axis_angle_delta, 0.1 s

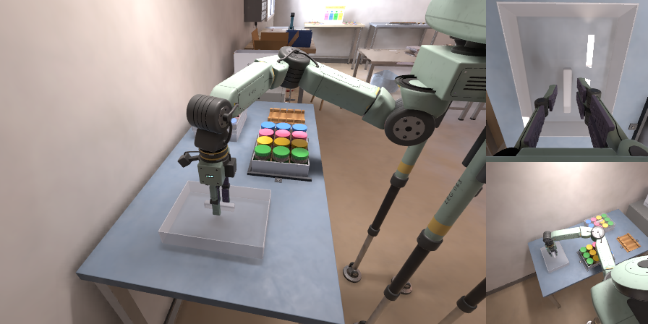R 703 267 68, 0 0 -100, 3 -100 0, 34. Base. Camera 546 680 506, 18 -80 -58, -98 -21 -1

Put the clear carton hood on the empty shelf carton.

position: 0.0 0.0 0.0; gripper: 0.9
base: 0.0 0.0 0.0
